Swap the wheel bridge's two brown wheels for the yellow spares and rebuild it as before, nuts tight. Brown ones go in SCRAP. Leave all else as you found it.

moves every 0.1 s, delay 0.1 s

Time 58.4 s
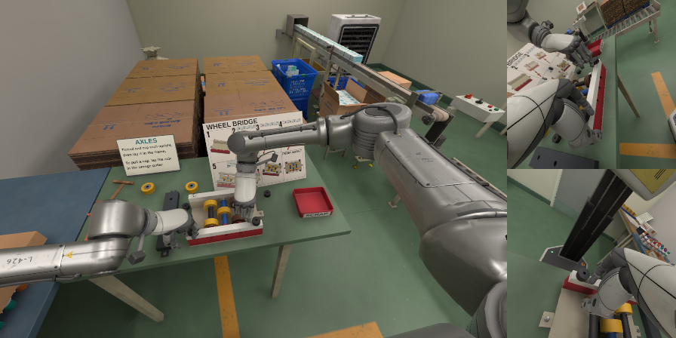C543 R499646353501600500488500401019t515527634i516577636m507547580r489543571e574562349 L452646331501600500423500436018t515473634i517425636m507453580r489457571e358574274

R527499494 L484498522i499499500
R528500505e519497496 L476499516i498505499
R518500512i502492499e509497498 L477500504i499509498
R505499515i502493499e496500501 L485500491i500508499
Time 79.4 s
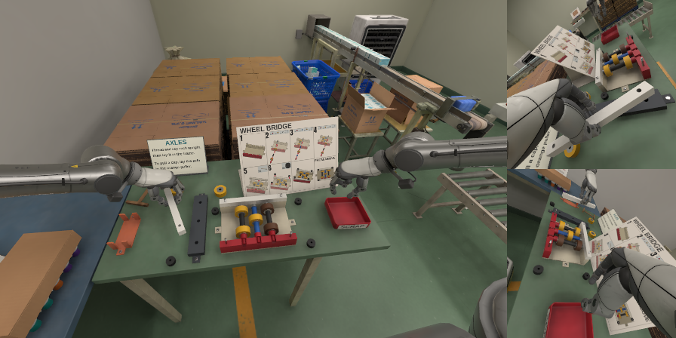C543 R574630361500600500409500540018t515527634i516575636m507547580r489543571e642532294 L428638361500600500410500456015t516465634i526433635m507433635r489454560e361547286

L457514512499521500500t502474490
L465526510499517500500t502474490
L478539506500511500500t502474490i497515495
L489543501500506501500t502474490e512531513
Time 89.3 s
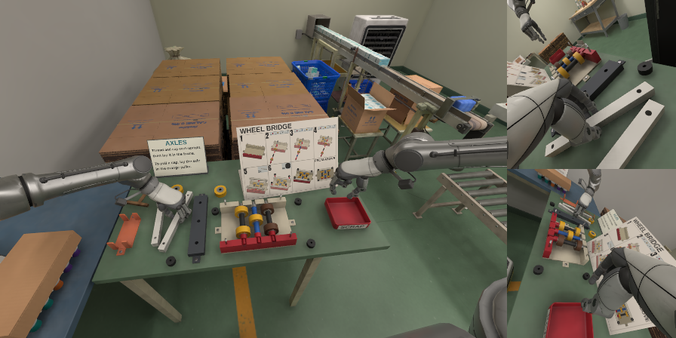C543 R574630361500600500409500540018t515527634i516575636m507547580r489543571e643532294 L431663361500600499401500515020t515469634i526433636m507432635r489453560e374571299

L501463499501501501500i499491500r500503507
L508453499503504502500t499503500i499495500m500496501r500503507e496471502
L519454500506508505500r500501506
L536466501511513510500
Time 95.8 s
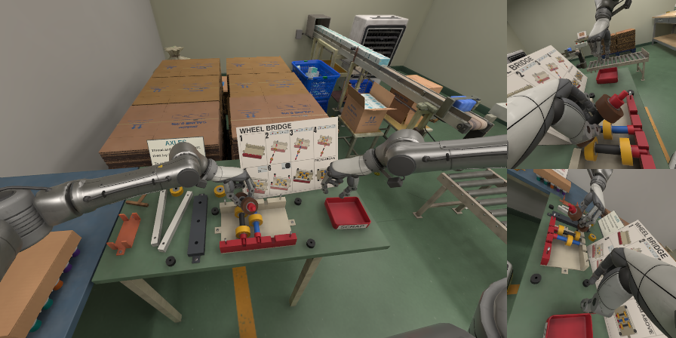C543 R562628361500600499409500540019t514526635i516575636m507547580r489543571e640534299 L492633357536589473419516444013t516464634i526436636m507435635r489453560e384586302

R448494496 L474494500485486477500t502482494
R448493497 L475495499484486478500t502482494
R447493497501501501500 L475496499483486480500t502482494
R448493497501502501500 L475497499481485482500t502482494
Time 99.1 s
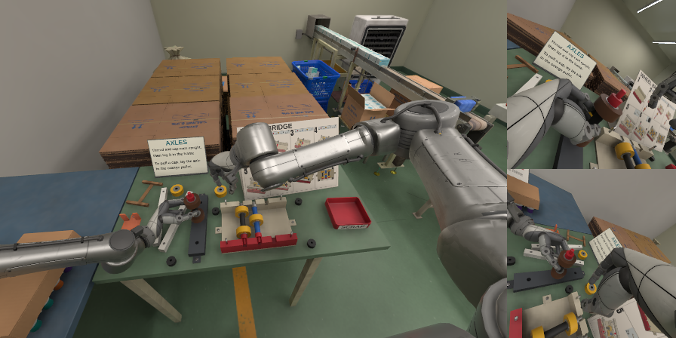C543 R480619359500600500421500562019t514526635i516575636m507547580r489543571e589559345 L451645356589529535536500407012t516464634i526436636m506435635r489453560e360579275

L500504499t501482494
L500504499t501482494
L501503499t501482494
Lt501482494
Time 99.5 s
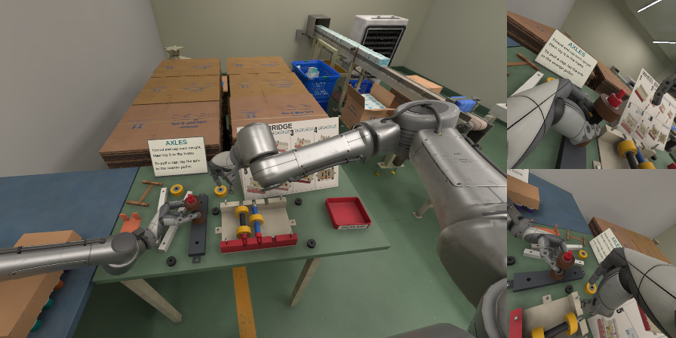C543 R480619359500600500421500562019t514526635i516575636m507547580r489543571e589559345 L451647356589529535536500407012t516464634i526436636m506435635r489453560e360581275

Lt501482494
Lt501482494
Lt501482494
Lt500482494
Lt500482494
L502499499t500482494
Lt500482494
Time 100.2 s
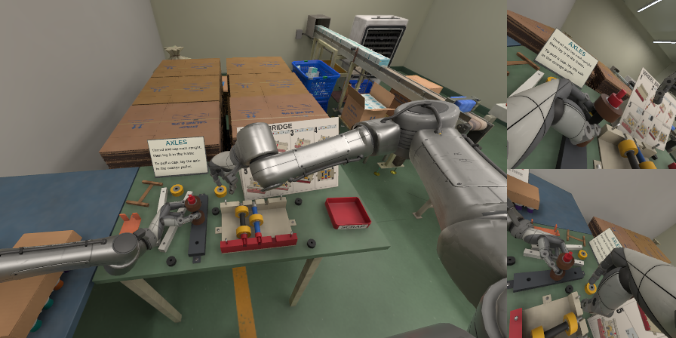C543 R480619359500600500421500562019t514526635i516575636m507547580r489543571e589559345 L452647356589529535536500407012t516464634i526436636m506435635r489453560e360581275

Lt500482494
Lt500482494
Lt500482494
R500499499 Lt501481493i497511496m500508496
R489500498i500501500 Lt502471488i497516494m500513494
R474501496500501500500 Lt502468486i497517493m500514493
R459501494 Lt503467486i497517493m499515493
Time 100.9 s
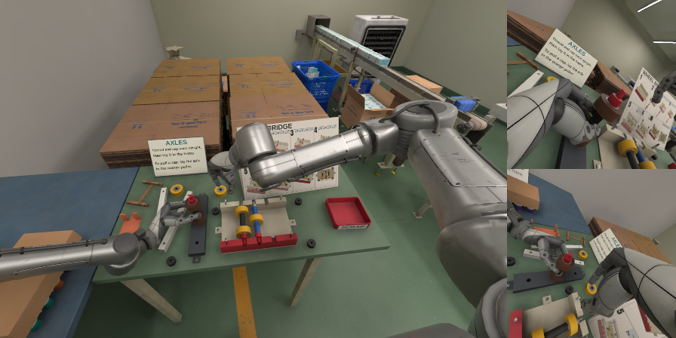C543 R476619359500600500422500562019t514526635i516576636m507547580r489543571e583561347 L451647356589530535536500407011t516464634i526437635m507435635r489453560e360581275

R452502493e449504510 Lt502468486i496517493
R454507493 Lt503468486
R462514494 Lt503467486
R478517496 Lt502468486
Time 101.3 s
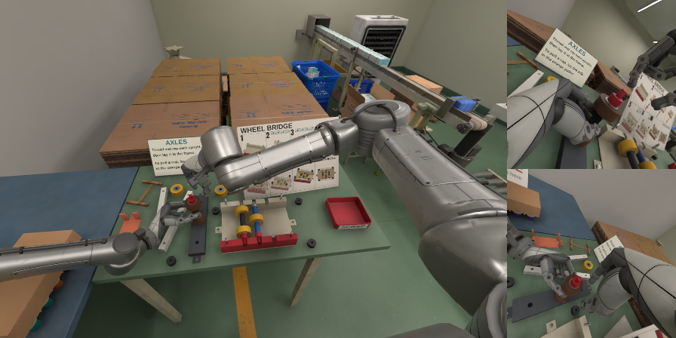C543 R457622357501600499422501562019t514526635i516576636m507547580r489543571e564564350 L452647356589529535536500407011t516464634i525437635m506436635r489453560e361581275

R494516498 Lt502467486
R502514499 Lt502467486
R502512499 Lt502467486
R501507499 Lt502468486
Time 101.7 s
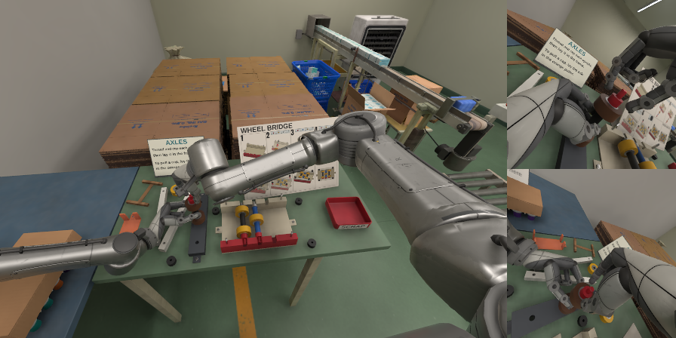C543 R452629356500600500422500563019t514526635i516576636m507547580r489543571e561569349 L452647356589529535536500407011t516464634i525437635m506436635r489453560e360581275

Lt502468486
Lt502468486
Rt500500499 Lt502468486
Lt502468486
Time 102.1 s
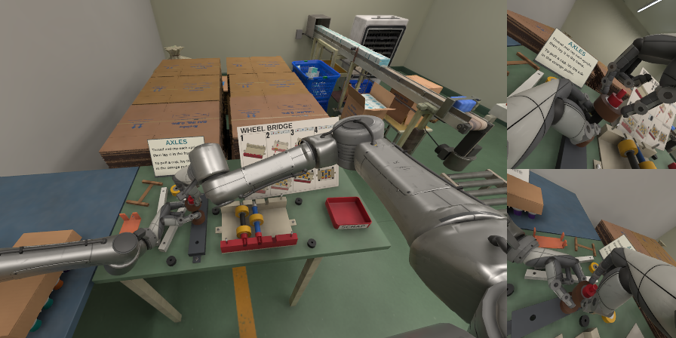C543 R452630356500600500422500563019t514526635i516576636m507547580r489543571e561570349 L452647356589529535536500407011t516464634i525437635m506436635r489453560e361581275

Lt502468486
Lt502468485
R501499500 L501499499t502468485
Lt502468486
Lt501468486
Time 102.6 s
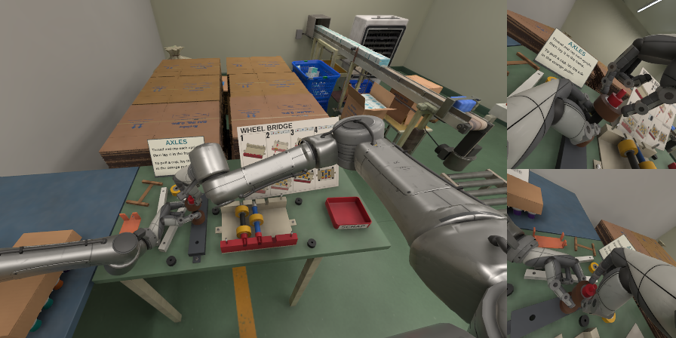C543 R452630357500600500422500563019t515526634i516576636m507547580r489543571e561570349 L452647356589529535536500407011t516464634i525437635m506436635r489453560e360581275

Lt501468486
Lt501468486
Rt500501501i500496500 Lt501468486
Rt501504501i500494500 Lt501468486
R501498499t501504500i500494500 Lt501468486
Rt501506500i500499500 Lt501468486
R502499498t501506499i501494499 Lt501468486
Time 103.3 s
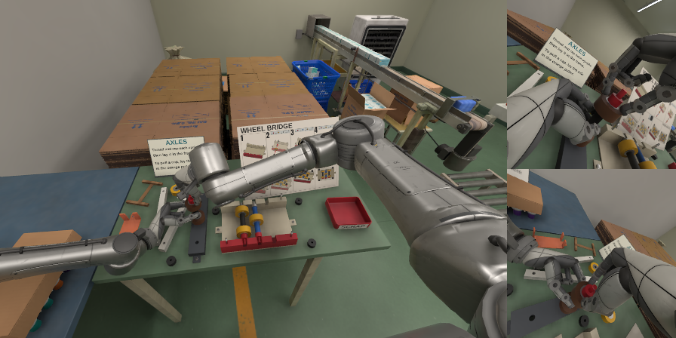C543 R452630357500600500422500563014t515529634i516571636m507547580r489543571e561570349 L452647356589529535536500407011t516464634i525437635m506436635r489453560e360581275

Rt501509498i501490498m500500498r500500498 Lt501468486
Rt501506498i501492498m500500497 Lt501468486
Rt501507498i501492498r500501497 Lt501468486
Rt501509498i501491498m500500498 Lt501468486
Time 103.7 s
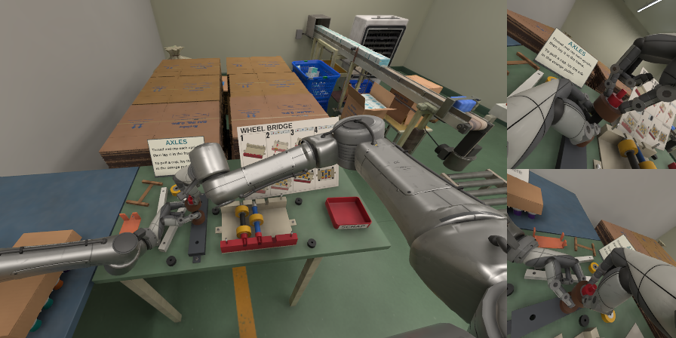C543 R453630356500600500422500563008t516533634i517567635m507547578r489544569e562570349 L452647356589529535536500407011t516464634i525437635m506436635r489453560e360581275

Rt501510497i501491497m500500498 Lt500468486
R501499499t501511497i501489497r500500499 Lt500468486
Rt501513497i502488496r500500499 Lt500468486
Rt501513497i502487496m500500499r500500499 Lt500468486
Rt501515496i502486495r500500499 Lt500468486
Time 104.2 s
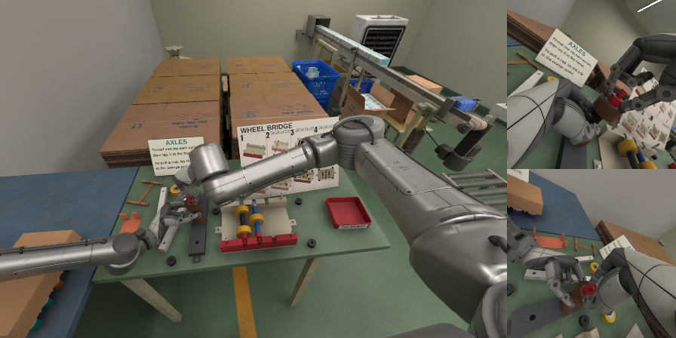C543 R453630356500600500422500563007t516534634i517567635m507547576r489544567e561570349 L452647356589529535536500407011t516464634i525437635m506436635r489453560e360581275

Rt501516495i502484495m500500498r500500499 Lt500468486
Rt501517495 Lt500468486
Rt501518494i503483494r500500499 Lt500468486
Rt501519494i503481494 Lt500468486
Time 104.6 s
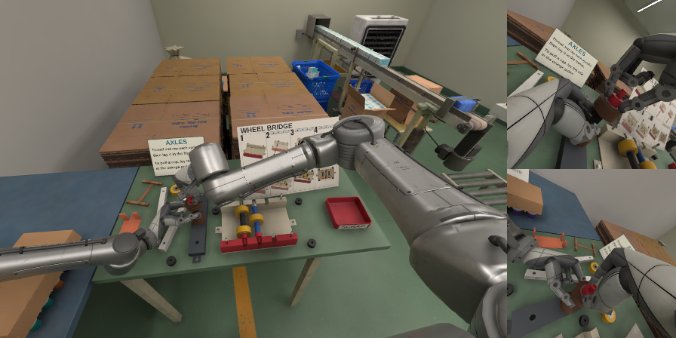C543 R453630356500600500422500563007t516534634i517567635m507547574r489544566e561570349 L452647356589529535536500407011t516464634i525437635m506436635r489453560e360581275

Rt501520493i503480493m500500499 Lt500468486
Rt501521493i503479492r500501499 Lt500468486
Rt502522492 Lt500468486
Rt502523492i504477491m500500499 Lt499468486
Rt502524491r500500499 Lt499468486
R501498499t502525491i505476490 L501499499t499468486
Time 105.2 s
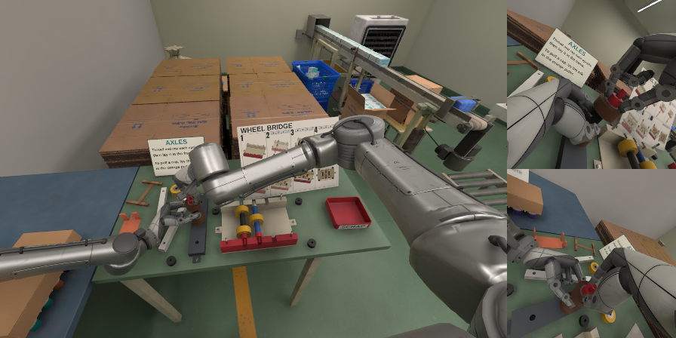C543 R453630356500600500422500563007t516534634i517566635m507548573r489545565e561570349 L452647356589529535536500407011t516464634i525437635m506436635r489453560e360581275

R501496499t502526490i505475489m500500499 L501501499t499468486
R501494499t502527489i503473488 L501502499t499468486m500514494
R501492499t503528489i497473488m500500499r500500499 Lt499468486i498516494
R501492499t503529488i495473487 L502502499t499468486
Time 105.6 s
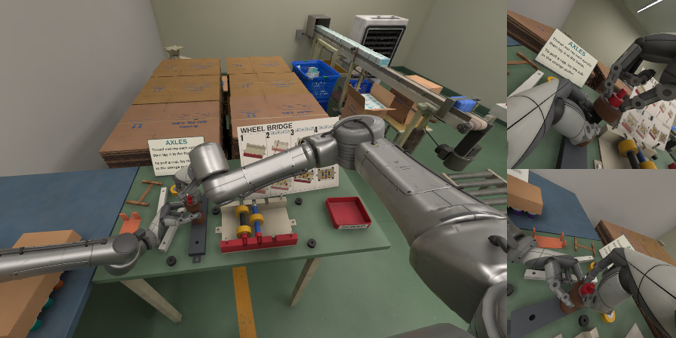C543 R452629357500600500422500563005t516535634i525565635m507548572r489545564e562569349 L452647356589529535536500407011t516464634i525437635m507436635r489453560e361582275

R501493499t504530488i500471486m500500499 Lt499468486i497516493
R501491499t504531487 Lt499468486
R501487499t505532486i506470486r500501499 L501499499t499468486
R502486499t505533485i506469485m500501499e499486502 L501497499t499468486
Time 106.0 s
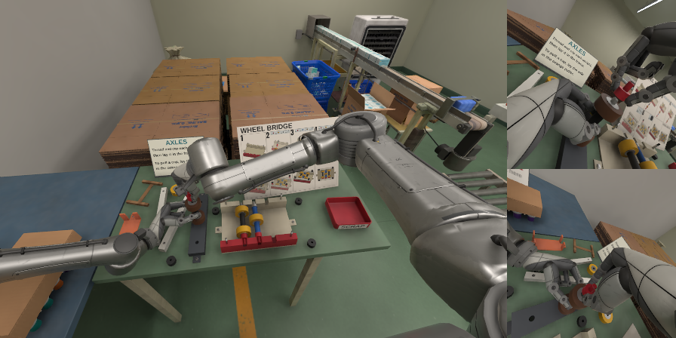C543 R452625357500600500422500563006t516534634i517566635m507547571r489545563e561566349 L452648356589529535536500407011t516463634i526437635m508435635r489453560e361581275

Rt505534485i507468485e500491501 Lt499468486
R501497499t505535484i507467483 Lt499468486
Rt505535484i507466483m500500499 Lt499468486
Rt505537483i507465482r499500499 Lt499468486
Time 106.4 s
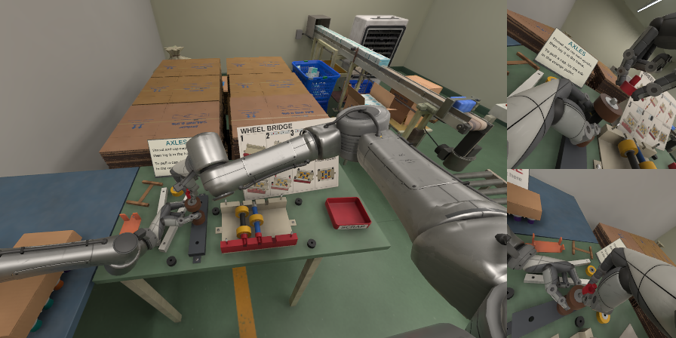C543 R452623356500600500422500563006t516535634i517566635m507548570r489546562e561564350 L452648356589529535536500407011t516464634i526437635m508435635r489453560e361581275

R501497503500498500500t505536484i507466483m500500499 Lt498472489i498514495m498512495
R500492513500493500500t504529488i506472487m500500499r500501498 Lt497477491i498512496m498510496
R499490525500488500500t503524491i504476491m500500499 Lt497479492i498510496m499509496
R497497536500483500500t503521492i504480492 Lt497481494i498509497m500508497
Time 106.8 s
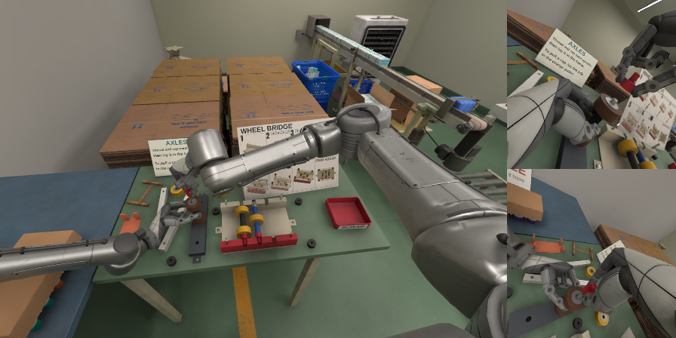C543 R452621361500600500418500557007t516534634i517566635m507548569r489547561e562560350 L452648356589529535536500407011t516464634i526437636m507435635r489453560e361581275

R496509539500481500500t502519493i503482493m500500499 L501499499t496483494m500507497
R497525532500484501500t502517495i503483494 Lt496483494i498508497
R499537521501489501500t502516495i502484494 Lt496484495m499506498
R501545510t502515496i503484495e491526497 Lt496485495i498507497
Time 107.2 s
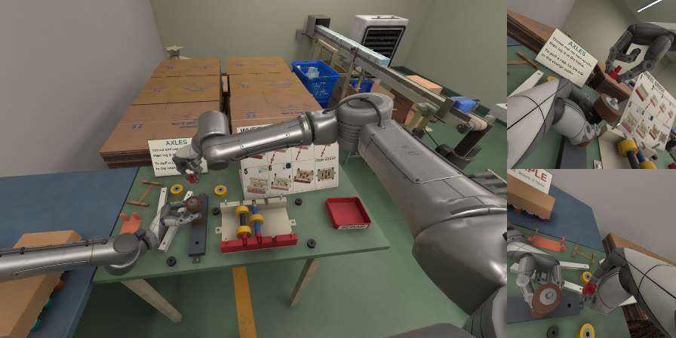C543 R450628375501600500406501535007t516534634i517567635m507548568r489547560e559561350 L452648356589529535536500407012t516464634i526437635m507435635r489453560e361581275

R502548502500498500500t502515495i503485495e490530496 Lt496485495
R502548499t502515496i502486496e492532494 Lt496484495i499507498
R501544498t501514496e492531493 Lt496485495
R501534499t501514496e495525493 Lt496485495
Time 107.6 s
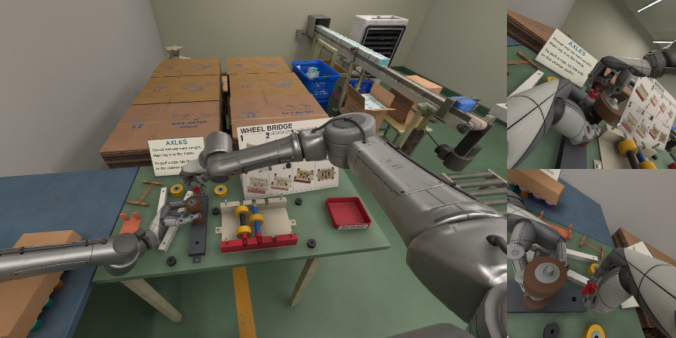C543 R450649377501600499405501532008t516534634i517567635m507548568r489547560e556574348 L452648356589529535536500407012t516464634i526437635m507435635r489453560e361581275

R501524498t501514496e495518495 Lt496485496
R502515498t501513496e496511497 Lt496485496
R501508499t501513496e496506498 Lt496485495
R501503499e496503499 Lt496485495
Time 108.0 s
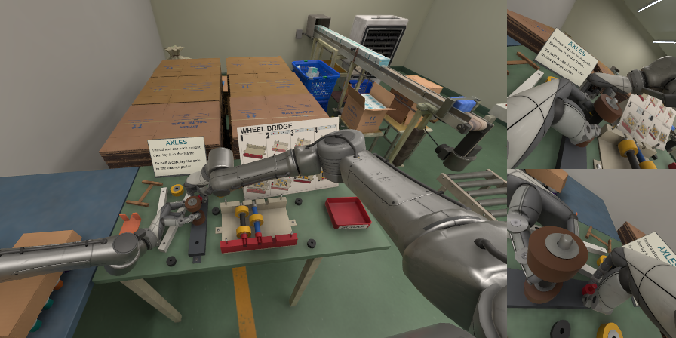C543 R450658377501600500405501532008t516534634i517567635m507548568r489547560e554579346 L452647356589529535536500407012t516465634i526437636m507435635r489453560e361581275

Re498502499 Lt496485495
Rt501514496i502487496 Lt496485495
Lt496485495
R502501499t501509498i501492498 Lt496483494i498508497m500507497
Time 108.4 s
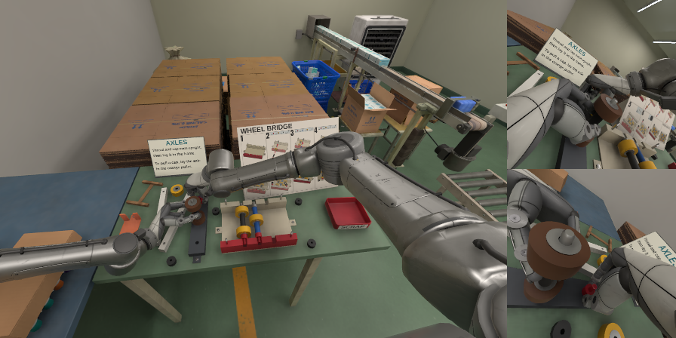C543 R450659377500600500405500532008t516533634i517566635m507548568r489547560e554579346 L452648356589529535536500407012t516464634i526437636m507435635r489453560e361581275

R502502499t500501500i500499500 Lt496483494
Rt500499500i500501500 Lt496483494
Lt496483494
Ri500502500 Lt496483494
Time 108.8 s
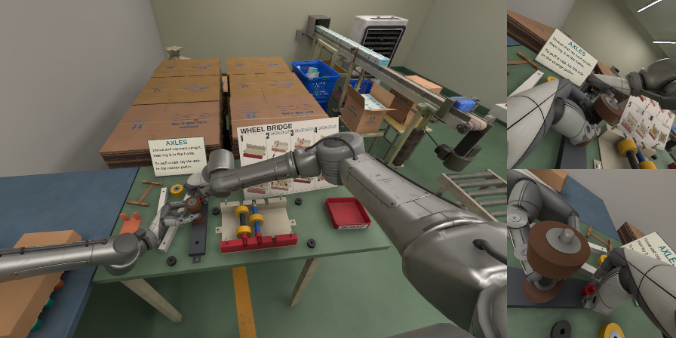C543 R450659378500600500405500532010t515531634i517567635m507548568r489547560e554580347 L452648356589529535536500407012t516464634i525437635m507435635r489453560e360581275

Rt500499500 Lt496483494
Rt499496499i499506500 Lt496483494
Rt498492500i499511501m500500502r500498504 Lt496483494
R501496498t498487500i499517501m500499508r500499505 Lt496483494
R501483498t498484500i500522500m500499506r500499506 Lt496483494
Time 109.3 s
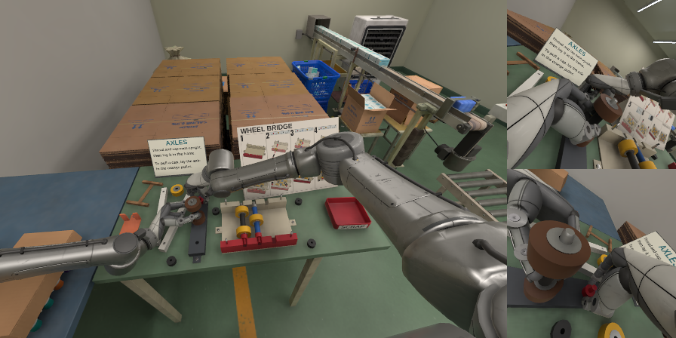C543 R450659378500600500405500532018t515526634i516571635m507548569r489546562e555579346 L452648356589529535536500407012t516464634i525437635m507435635r489453560e361581275

R501467499t498488500i500516499m499500507r500499506 Lt496483494
R502455499t499494500i500506500m499500506r500499505e506469507 Lt496483494
R501449499t500499500i500499500r500498504e505464507 Lt496483494
R501447498500500500500r500499502e504463506 Lt496483494
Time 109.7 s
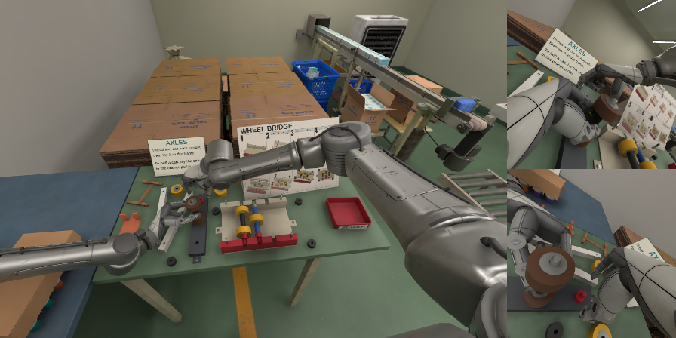C543 R450644377500600500405500532040t512512634i516591635m507547579r489544570e558568349 L452648356589529535536500407012t516464634i525437635m507435635r489453560e361581275

R501450494500504500500i500498500e505469504 Lt496483494
R503456483500511500500 Lt496483494
R504466472500519500500 Lt496483494
R505482464500525500500 Lt496483494
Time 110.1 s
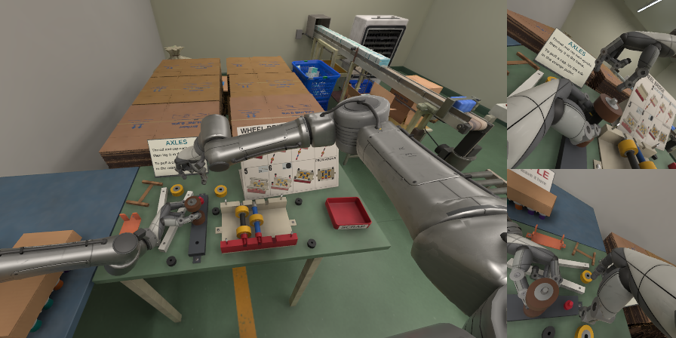C543 R451624373500600501410500543038t512513634i516588635m506547580r489543571e562559350 L452647356589529535536500407012t516464634i525437635m507435635r489453560e361581275

R504498461499526500500 Lt496483494
R503513466499524500500 Lt496483494
R502520475500518500500 Lt496483494
R501521487e491517497 Lt496483494
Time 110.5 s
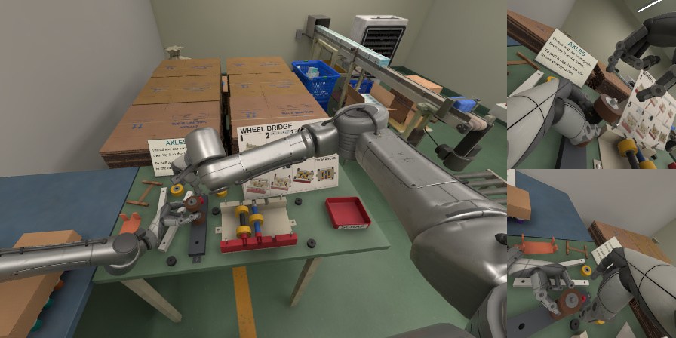C543 R452624358499600500431500572038t512513634i516588635m506547580r489543571e559568349 L452647356589529535536500407012t516464634i525437635m507435635r489453560e360581275

R502518495500502499500 Lt496483494
R502514498 Lt496483494
R502512499 Lt496483494
R501510499 Lt496483494
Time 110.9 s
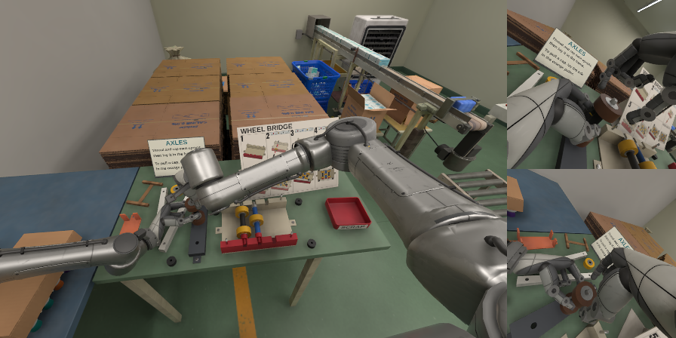C543 R452632356500600500434500575038t512513634i516588635m506547580r489543571e558572348 L452648356589529535536500407012t516464634i525437635m507435635r489453560e361582275

R501507499 Lt496483494
R501503499 Lt496483494
Lt496483494
Lt496483494i499507498
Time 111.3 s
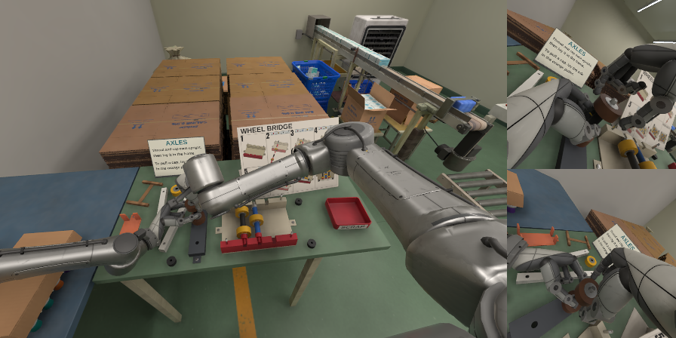C543 R452635356500600500434500575038t512513634i516588635m506547580r489543571e558574348 L452648356589529535536500407012t516464634i525437635m507435635r489453560e361582275

Lt496483494
Rt500501500i500497500 Lt496483495
Rt500503500i500495500 Lt496483494i499508497
Ri500495500 Lt496483494
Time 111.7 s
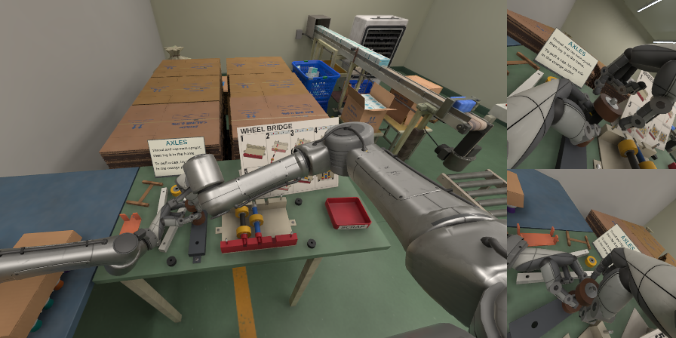C543 R452635356500600500434500575037t513514634i516586635m506547580r489543571e558574348 L452648356589529535536500407012t516464634i526436636m507435635r489453560e361582275

Ri500495500 Lt496483494
Rt500502500i500496500 Lt496483494
Rt500502500i500496500 Lt496483494
Rt501503500i500496500 Lt496483494
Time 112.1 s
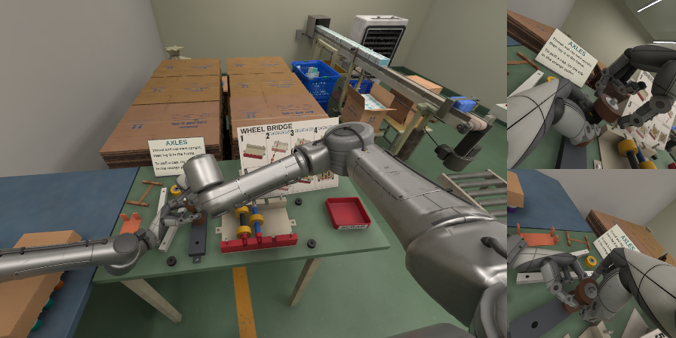C543 R452635356500600500434500575031t513516634i516580635m506547580r489543571e558574348 L452648356589529535536500407012t516464634i526437635m507435635r489453560e361582275

Rt499500500i500499500 Lt496483494
Rt500507499i501493499m500500499r500500499 Lt496483494
Rt501513498i502487497m500500496r500500497 Lt496483494
R501495499t501517498i502484497 Lt496483494
R501482499t501516498m500500497r500500497 Lt496483494
R504472499t501517498i501483497m500500497r500500497 Lt496483494
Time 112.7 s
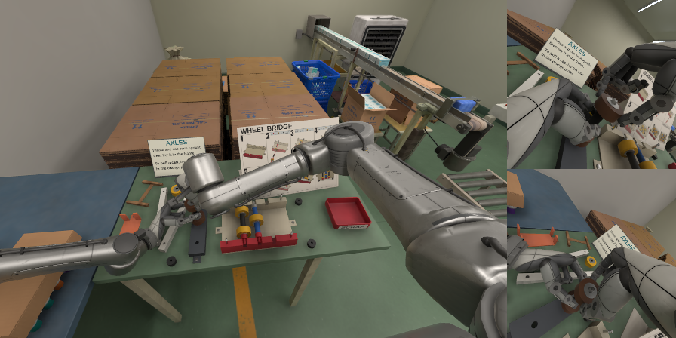C543 R452632356500600500434500575028t513519634i517579635m506547576r489544568e558572348 L452648356589529535536500407012t516464634i526437635m507435635r489453560e361581275

R510469500500501500500t501517497m500500497r500500497e507479504 Lt496483494
R520474501500503500500t501517497m500500497r500500497e517481503 Lt496483494
R538488502500505500500t501517497i502483496m500500497r500501497e532489500 Lt496483495
R551500503500507500500t501517497m500500497r500501497 L502495499t496483495
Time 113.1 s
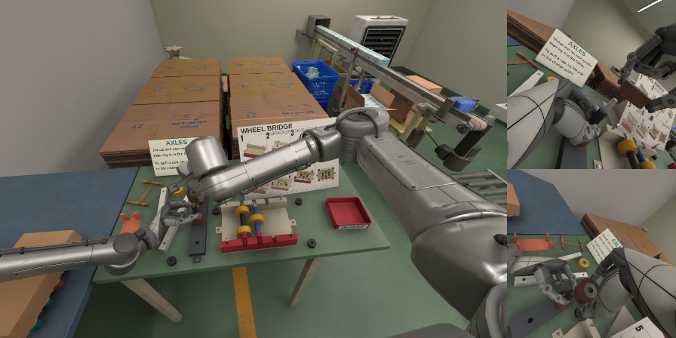C543 R461622357500600500437500578028t513519634i516579635m506547572r489544564e567565349 L452647356589529535536500407012t516464634i526437635m507435635r489453560e361581275

R556504503500507500500t501517497m500500497r500501497 L502484499t496483494
R556505503500507500500t501517497m500501497r500501498 L501475499t496483494i498507498
R556505503500507499500t501517497e548499487 L501471499t496483494
R555505503499507499500t501517497r500502499e548497484 L501470499t496483494
